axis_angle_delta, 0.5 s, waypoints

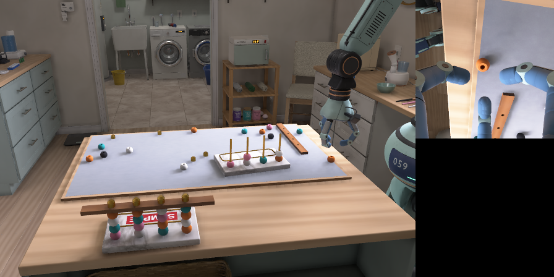R 360 -79 69, 1 0 -100, 76 -65 1, 40, tips 0 -28 133, 24 14 133, -24 14 133. Base. Camera 1140 684 516, -39 -84 -38, -91 43 -1

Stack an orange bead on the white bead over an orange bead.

position: -0.2 -0.1 -5.9; thumb: 0.0 0.0 0.1; index: 0.0 0.0 0.0; middle: 0.1 0.0 0.0
base: 0.0 0.0 0.0
